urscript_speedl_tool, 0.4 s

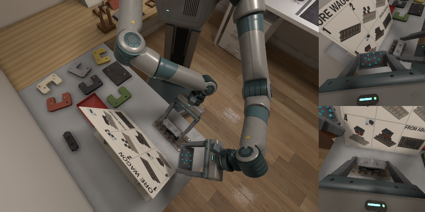R 81 755 255, -50 73 -47, -69 0 73, 113. L 106 676 100, -65 74 14, 21 0 98, 91. Base. Camera 832, 2 90 44, 100 -3 0

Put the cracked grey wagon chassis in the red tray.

speedl(in_tool([0.000, 0.000, -0.004, 0.00, 0.00, 0.00]), a=5) # right
rq_move(39) # right
speedl(in_tool([0.000, 0.000, 0.000, 0.00, 0.00, 0.00]), a=5) # left
rq_move(83) # left
set_base([0.000, 0.000, 0.000])
